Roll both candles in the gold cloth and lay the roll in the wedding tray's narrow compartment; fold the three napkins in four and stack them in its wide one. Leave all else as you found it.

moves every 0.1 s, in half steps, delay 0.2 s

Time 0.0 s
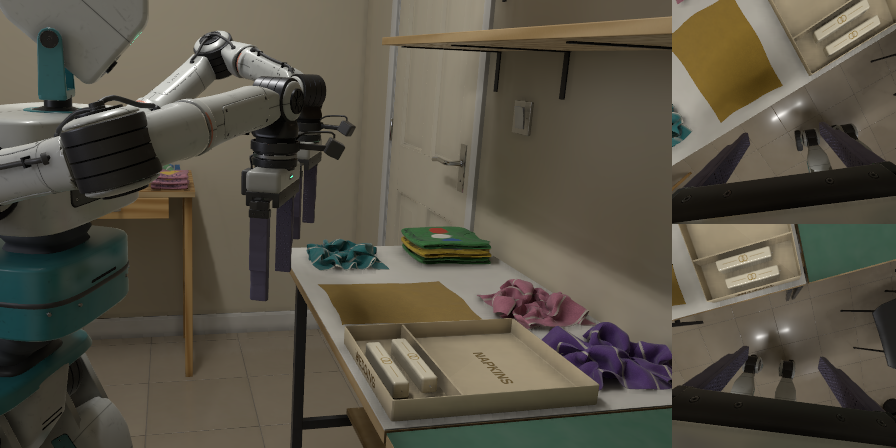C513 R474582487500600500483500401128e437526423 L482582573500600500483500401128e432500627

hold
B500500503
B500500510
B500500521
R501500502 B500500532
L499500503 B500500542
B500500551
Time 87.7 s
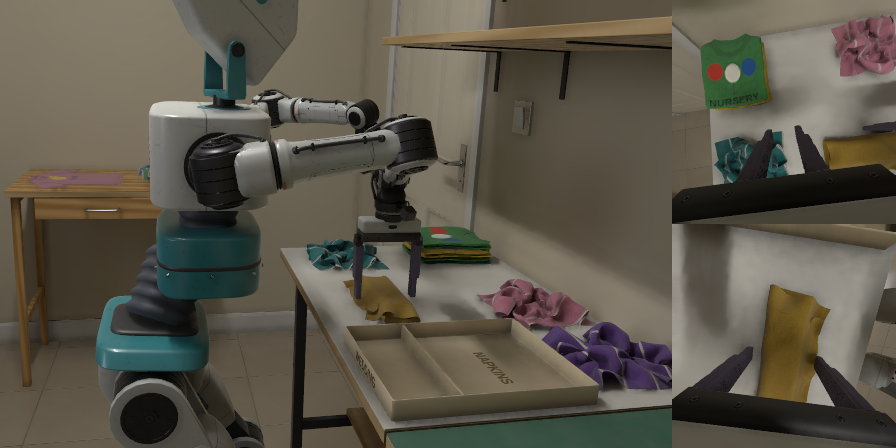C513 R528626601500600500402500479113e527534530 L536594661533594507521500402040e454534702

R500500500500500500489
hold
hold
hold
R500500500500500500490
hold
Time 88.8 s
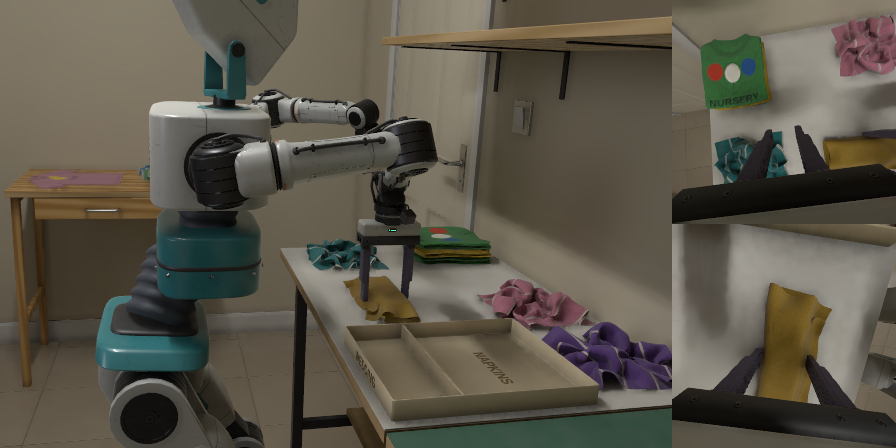C513 R528626601500600500402500479081e527534530 L536594661533594507521500402040e454534702

R500500500
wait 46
R500500500500500500490
hold
hold
hold
R500502500500500500492
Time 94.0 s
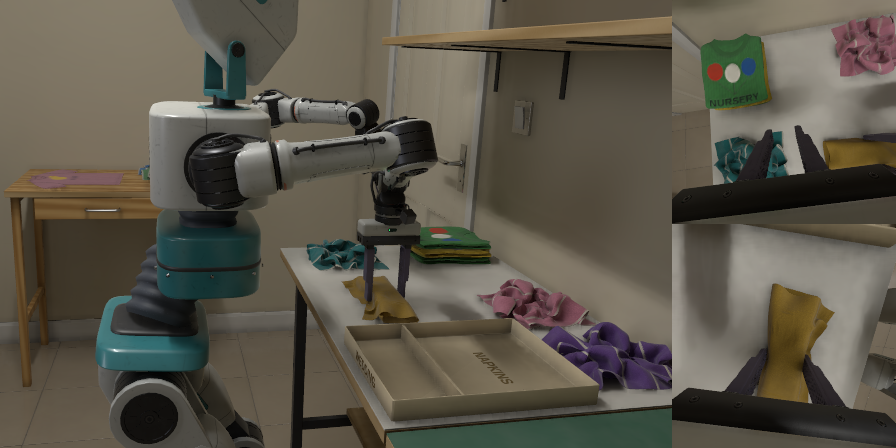C513 R528626601500600500402500479062e527534530 L536594661533594507521500402040e454534702

hold
R500502500500500500490
R500502500500500500490
R500502500500500500490
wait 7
R500494500
R502486499
R502478499500502500500e496480502
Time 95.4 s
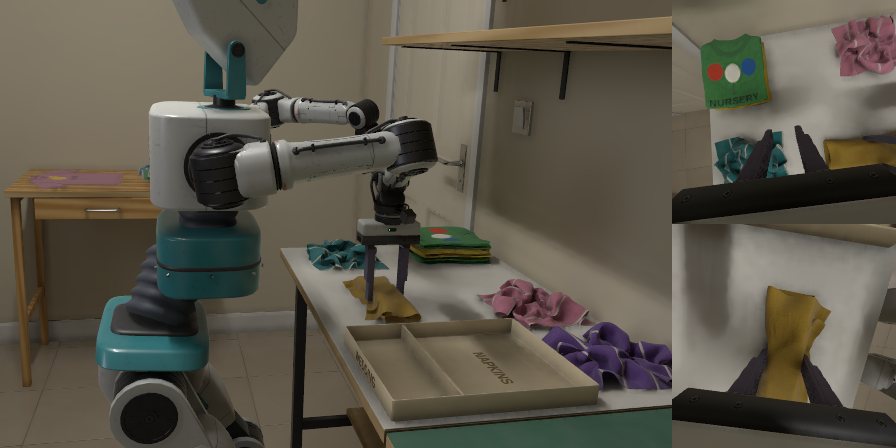C513 R528626601500600500402500478059e527534530 L536594661533594507521500402040e454534702

R499474498e497480499
R498464490
R500452480
R500446476500500500500
R499450472
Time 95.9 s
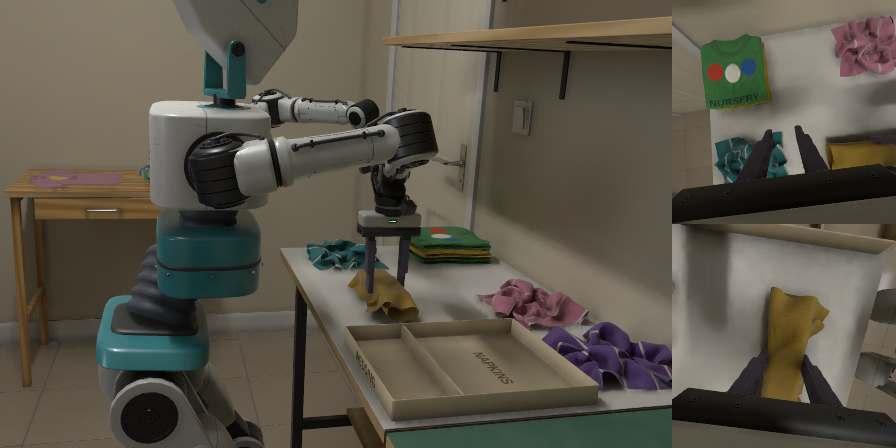C513 R528620600500600500402500479058e527530529 L536594661533594507521500402040e454533702

R499464452
R501480428
R502486419
R502488419
R502488419e486486423
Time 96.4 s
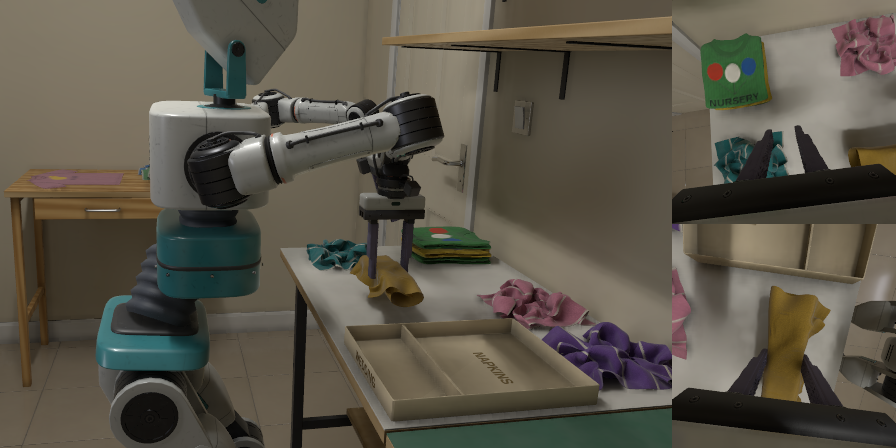C513 R528610588501600500402501479058e526523515 L536594661533594507521500402040e454533702

R501488417
R500488419
R502490419
R503494416
R501500412 L500500500
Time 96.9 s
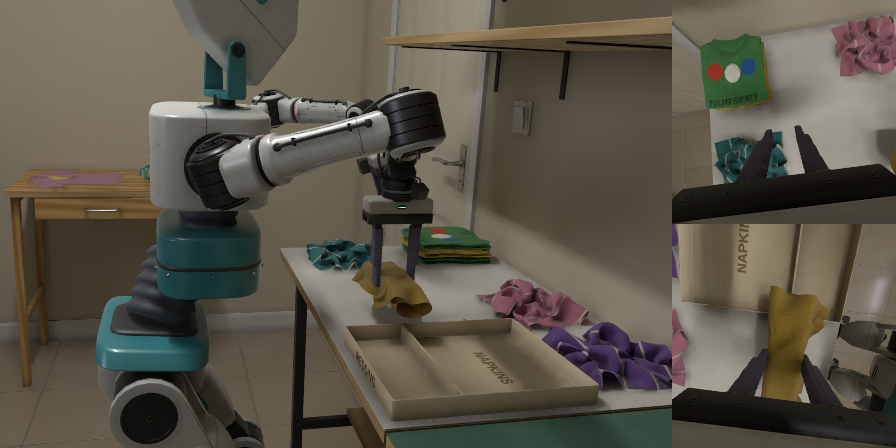C513 R528607566500600501402500479058e522521493 L536594661533594507521500402040e454534702

R501504412e462508423
R501504412
R500504415
R501506412
R501504412
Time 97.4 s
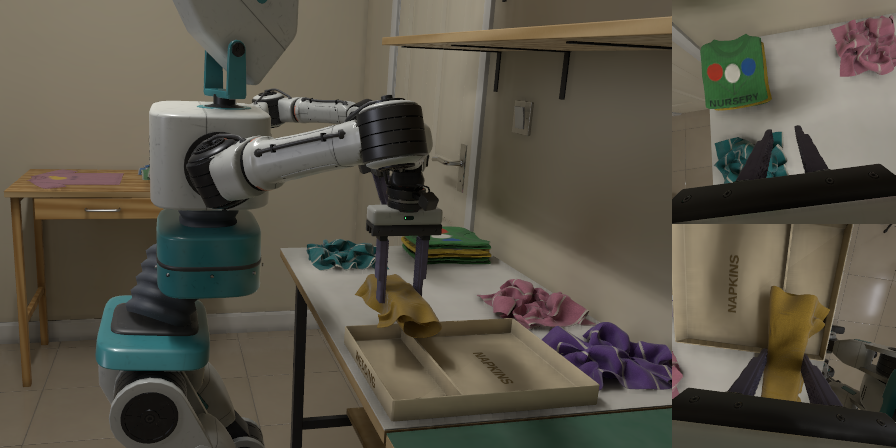C513 R529607540500600501402500479058e510525466 L536594661533594507521500402040e454533702

R501504417498498501500
R500510435
R499514452
R498516460
R499514463
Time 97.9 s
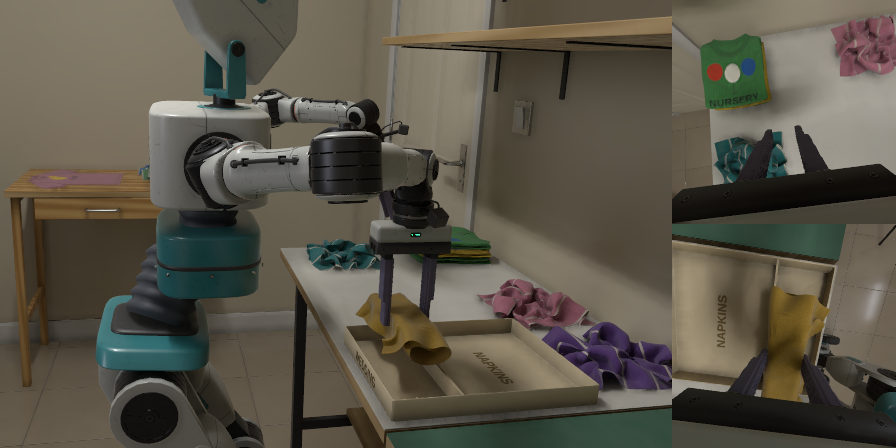C513 R529609521500600501402500478058e498532453 L536594661533594507521500402040e454533702

R499508478
R501502493
hold
hold
hold
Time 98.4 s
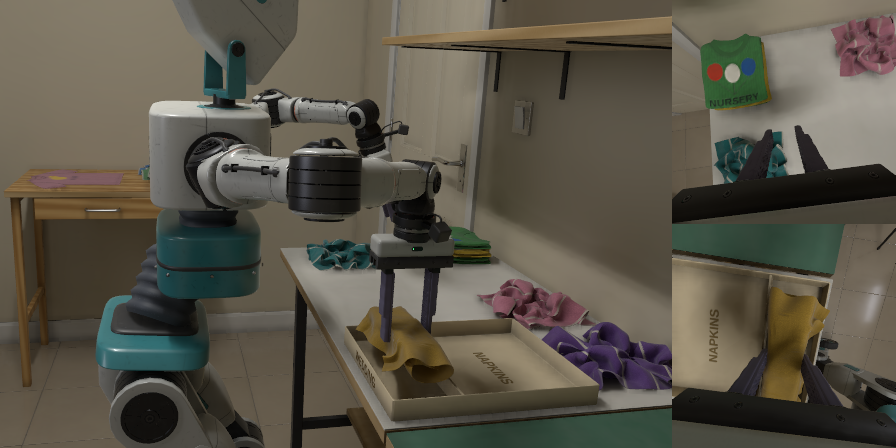C513 R529612513500600500402500478058e493536448 L536594661533594507521500402040e454533702

hold
R503500503502500490500
R506500504505500481500
R507500501504500479500
R507500501505500481500
R507500501505500481500
